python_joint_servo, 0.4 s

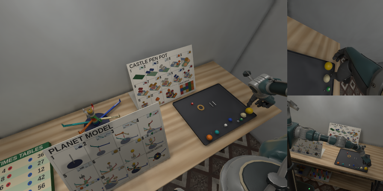R joints 64 85 -108 57 68 -49 98, 287 -783 80, -1 1 -100, -24 -97 0, 42, tips 15 19 124, 24 75 125, 6 76 125, -10 40 66, -22 39 59. Torso joints 751. Base. Head -24 50. Camera 122 -39 708, 59 -26 -77, -41 -91 0
arm.servo_j([1.110, 1.485, -1.878, 0.988, 1.184, -0.849, 1.714])
arm.gripper.move(0.042)
arm.move_thumb(0.015, 0.019, 0.124)
arm.move_index(0.024, 0.075, 0.125)
arm.move_middle(0.006, 0.076, 0.125)
arm.move_ring(-0.010, 0.040, 0.066)
arm.move_little(-0.022, 0.039, 0.059)
torso.move(0.751)
base.move(0.000, 0.000, 0.000)
head.move(-0.419, 0.872)

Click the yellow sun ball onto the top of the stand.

arm.servo_j([1.092, 1.457, -1.902, 0.932, 1.220, -0.817, 1.708])
arm.move_little(-0.021, 0.039, 0.059)
